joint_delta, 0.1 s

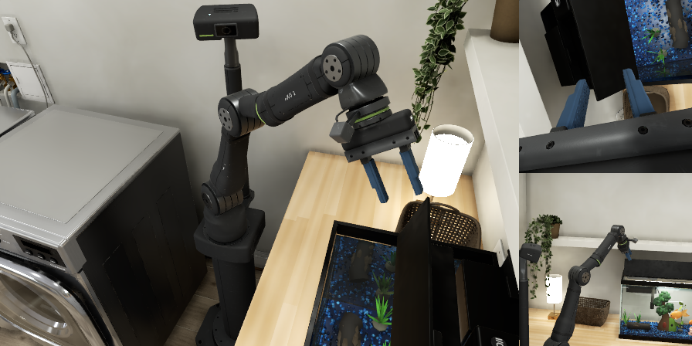R joints -55 27 23 0 92 61, 383 512 1465, 36 50 -79, 0 -85 -53, 46. Camera 896 455 1888, -73 -27 -63, -31 95 -4

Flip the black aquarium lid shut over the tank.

R482523496488481515500
